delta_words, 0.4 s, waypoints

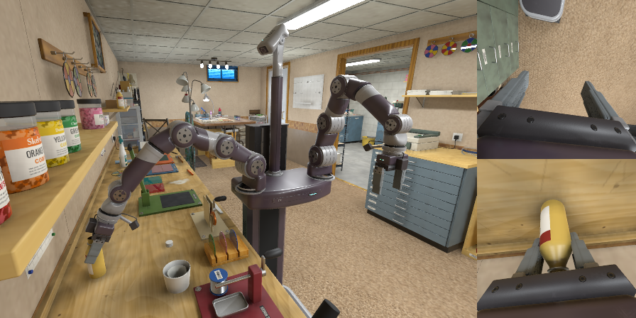R -481 492 669, -42 88 -22, 48 1 -88, 48. L 524 317 790, 0 100 0, 92 0 38, 94. Camera 572, 0 25 97, 100 1 0

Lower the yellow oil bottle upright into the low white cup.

R right 10 up 13 near 2 ccw 1 close 8 L right 0 tipaway 0
